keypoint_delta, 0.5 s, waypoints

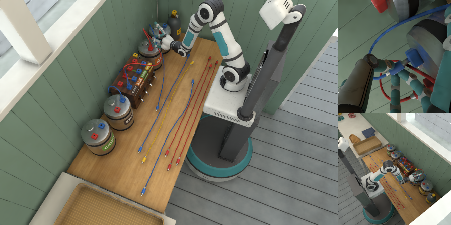R -102 1156 1298, -80 11 59, -59 6 -81, 13, tips 0 -14 143, 109 -36 131, 7 13 143, -7 13 143, -98 -32 140. Base. Camera 1395, 0 86 51, 100 0 0

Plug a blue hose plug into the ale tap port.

R499506500493500490508499510t500527477i502499498m489478483r513477482l500500500 B500500500
